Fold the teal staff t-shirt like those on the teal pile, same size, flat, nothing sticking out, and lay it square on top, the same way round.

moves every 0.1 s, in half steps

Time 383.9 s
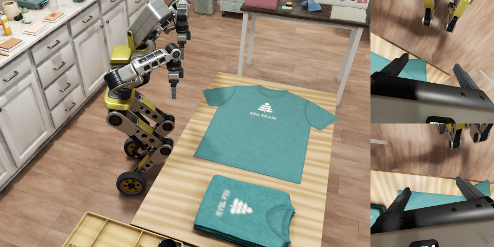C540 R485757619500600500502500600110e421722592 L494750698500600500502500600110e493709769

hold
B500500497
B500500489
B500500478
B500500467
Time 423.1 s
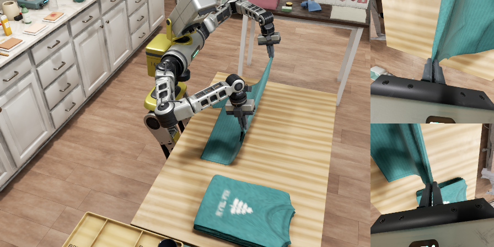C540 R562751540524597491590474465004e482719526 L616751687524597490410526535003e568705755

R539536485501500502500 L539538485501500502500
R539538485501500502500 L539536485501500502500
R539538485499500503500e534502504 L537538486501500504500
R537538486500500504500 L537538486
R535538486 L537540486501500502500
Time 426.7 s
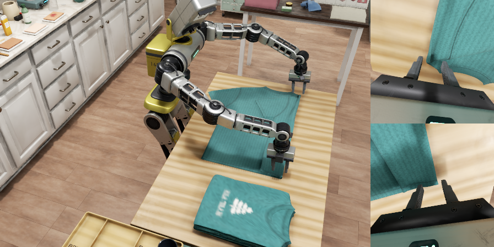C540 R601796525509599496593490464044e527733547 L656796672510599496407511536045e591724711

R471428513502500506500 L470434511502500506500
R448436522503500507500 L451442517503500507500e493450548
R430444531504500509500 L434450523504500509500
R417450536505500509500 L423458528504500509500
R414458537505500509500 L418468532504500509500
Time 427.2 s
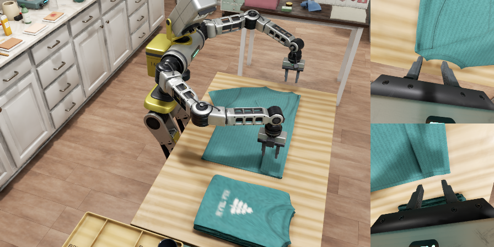C540 R587780531504600498593496464044e513726535 L642781677504600499407504536045e588712725

R415466535503500507500 L417474530501500508500
R420474533502500506500 L418480527500500506500
R426478531 L420484526
R428480530 L420486526
R425482529 L418488525
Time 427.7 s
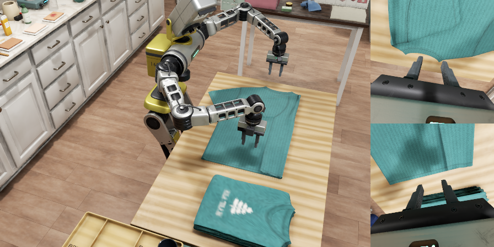C540 R566772540500600499593499464044e495724528 L620776684500600500407500536045e580709743

R425484529 L415490524
R426486531 L413492525e461502549
R424490531 L409494526e458506548
R427492528 L411496524e458510546
R442496522 L428496519
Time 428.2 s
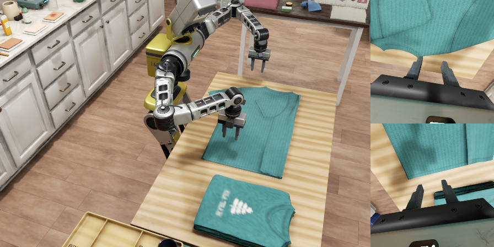C540 R546768547500600499593499464044e477722526 L596773691500600499407501536045e568710757

R459500516 L450498515
R479500508 L475500507
hold
hold
hold
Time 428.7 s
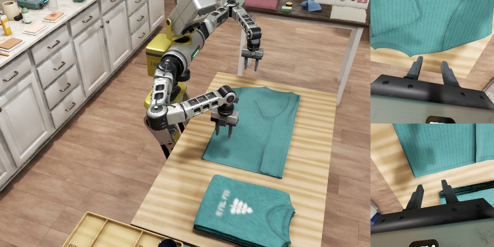C540 R540768550500600500593500464044e473722526 L590773693500600500407500536045e565712760

B498500500
B490500500
B476500500
B463500500
B459500500
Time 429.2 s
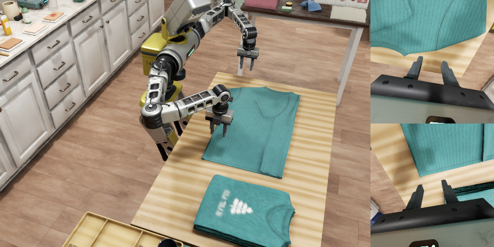C540 R532768553500600500593500464044e464722529 L581773696500600500407500536045e556712764

B467500500
B483500500
hold
hold
hold
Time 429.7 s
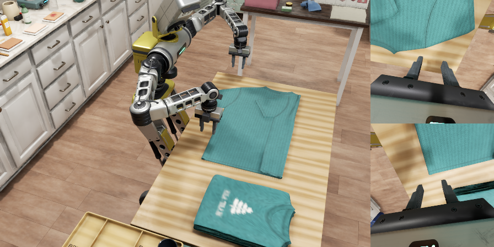C540 R524768556500600500593500464044e456722532 L573773699500600500407500536045e548712767

hold
hold
hold
R501520497500500500492 L489516489500500500491
R500542496 L479536478
